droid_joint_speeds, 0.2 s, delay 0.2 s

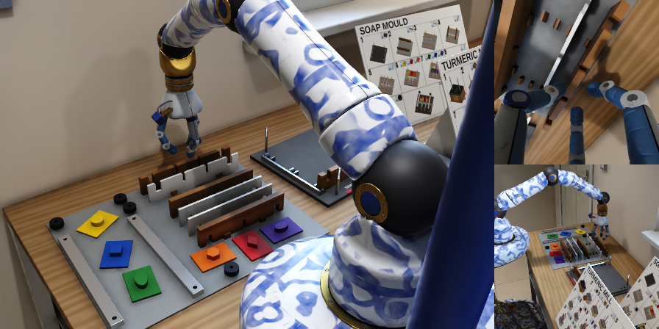R joints 11 58 -7 65 7 58 -7, 636 -145 83, -1 0 -100, 98 -19 -1, 32, tips 0 -24 147, 21 12 147, -21 12 147. Torso joints 507. Base. Camera -131 470 662, 57 -62 -54, -73 -68 1

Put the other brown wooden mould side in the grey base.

[0.00, 0.10, 0.01, 0.00, 0.01, -0.09, 0.00, 0.78, 0.000, 0.000, 0.000, 0.000, 0.000, 0.000, 0.000, 0.000, 0.000, 0.000, 0.000, 0.000, 0.00]
